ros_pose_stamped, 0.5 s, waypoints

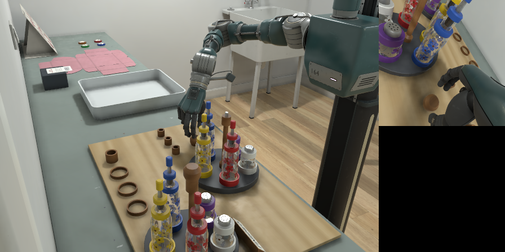R 464 -159 71, -1 0 -100, 77 64 -1, 53, tips 15 13 124, 24 81 125, 7 81 125, -10 40 66, -21 39 59. Base. Camera 930 747 621, -39 -79 -47, -90 44 0
pose: {position: {x: 0.4639, y: -0.1594, z: 0.0706}, orientation: {x: -0.425, y: -0.905, z: 0.002, w: 0.005}}
gripper: {position: 0.0531}
thumb: {thumb_x: 0.0150, thumb_y: 0.0127, thumb_z: 0.1241}
index: {index_x: 0.0240, index_y: 0.0809, index_z: 0.1254}
middle: {middle_x: 0.0066, middle_y: 0.0807, middle_z: 0.1252}
ring: {ring_x: -0.0098, ring_y: 0.0399, ring_z: 0.0658}
little: {little_x: -0.0213, little_y: 0.0389, little_z: 0.0594}
base: {forward: 0.0000, left: 0.0000, turn_left: 0.000}

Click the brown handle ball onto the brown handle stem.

pose: {position: {x: 0.4646, y: -0.1601, z: 0.0433}, orientation: {x: -0.426, y: -0.905, z: 0.002, w: 0.004}}
gripper: {position: 0.0420}
thumb: {thumb_x: 0.0150, thumb_y: 0.0187, thumb_z: 0.1242}
index: {index_x: 0.0240, index_y: 0.0759, index_z: 0.1253}
middle: {middle_x: 0.0066, middle_y: 0.0757, middle_z: 0.1252}
ring: {ring_x: -0.0098, ring_y: 0.0399, ring_z: 0.0650}
little: {little_x: -0.0206, little_y: 0.0393, little_z: 0.0597}
